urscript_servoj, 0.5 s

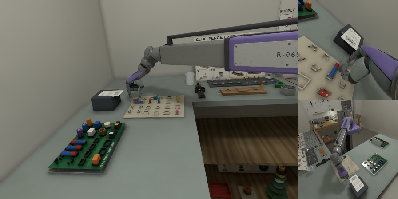R joints 31 86 285 29 -61 -53, 808 -359 44, 0 0 -100, 98 22 0, 16, tips 15 23 122, 15 72 123, 7 37 87, -8 31 78, -18 32 70. Torso joints 649. Base. Camera 380 432 376, 37 -85 -38, -93 -36 -10
servoj([0.5486, 1.5008, 0.285, 0.5018, -1.0632, -0.9202])
rq_move(211)
set_thumb([0.015, 0.023, 0.122])
set_index([0.015, 0.072, 0.123])
set_middle([0.007, 0.037, 0.087])
set_ring([-0.008, 0.031, 0.078])
set_little([-0.018, 0.032, 0.070])
set_torso([0.649])
set_base([0.000, 0.000, 0.0000])

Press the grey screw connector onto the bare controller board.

servoj([0.5490, 1.4805, 0.287, 0.5078, -1.0454, -0.9317])
rq_move(237)
set_thumb([0.015, 0.030, 0.122])
set_index([0.015, 0.064, 0.123])
set_ring([-0.008, 0.031, 0.077])
set_little([-0.017, 0.033, 0.070])
set_base([0.000, 0.000, -0.0002])
